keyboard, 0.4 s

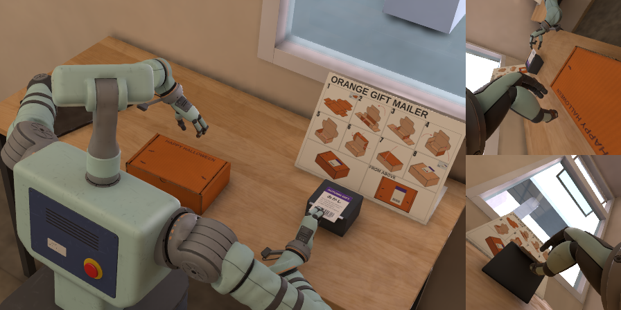R 300 1244 1211, 51 38 77, 21 -92 32, 18, tips 13 18 105, 13 61 106, 5 37 63. L -45 1155 1443, 12 96 24, -88 0 48, 37, tips 13 -15 105, 17 -64 105, 4 -64 105. Base. Camera 1323, 4 65 76, 100 -6 0

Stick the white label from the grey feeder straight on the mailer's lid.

R> d12 f2 w17 x1
